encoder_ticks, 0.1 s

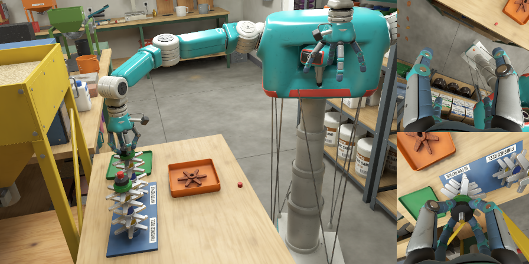R joints 58 78 -67 51 99 -80 34, 461 -654 1063, 0 0 -100, 65 -76 0, 34, tips 0 -26 123, 23 0 124, 0 22 124, -24 0 124. L joints 111 24 -69 75 -70 101 -13, 418 -18 1305, 0 0 -100, 0 -100 0, 126, tips 0 73 123, 73 0 123, 0 -73 123, -73 0 123. Torso joints 595. Base. Camera 1358 -209 1597, -87 -19 -46, -17 98 -8
2710,2939,1285,2633,3174,1135,2438,34,0,-26,123,23,0,124,0,22,124,-24,0,124,3307,2325,1268,2904,1250,3193,1902,126,0,73,123,73,0,123,0,-73,123,-73,0,123,595,0,0,2048

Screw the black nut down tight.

2709,2938,1286,2631,3172,1135,2552,31,0,-23,122,19,0,122,0,18,122,-19,0,122,3307,2324,1268,2903,1250,3193,1902,126,0,73,123,73,0,123,0,-73,123,-73,0,123,595,0,0,2048
